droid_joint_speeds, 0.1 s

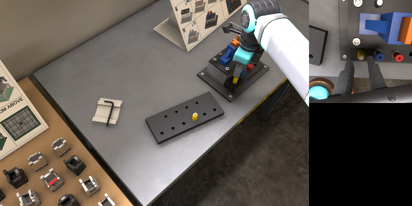R joints 43 6 94 0 80 134, 546 -448 102, 0 -1 -100, 7 -100 1, 25. Camera 428 200 823, 32 -44 -84, -81 -59 0

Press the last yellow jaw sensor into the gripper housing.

[-0.25, -0.15, 0.13, 0.00, 0.03, 0.30, 0.78]
